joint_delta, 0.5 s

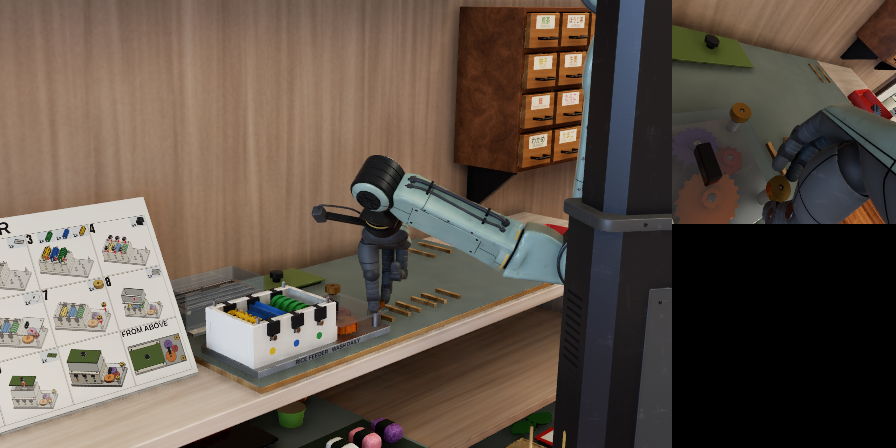R joints -65 -5 117 -39 -107 74, 341 273 76, 0 -1 -100, 92 -39 0, 34, tips 19 29 148, 31 83 150, 8 82 150, -14 48 79. Torso joints 701. Base. Camera -1117 628 579, 95 -18 -24, -19 -98 1

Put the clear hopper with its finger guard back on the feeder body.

R500517543487454460502t500499500i500501500m500502500r500500500 B500500500
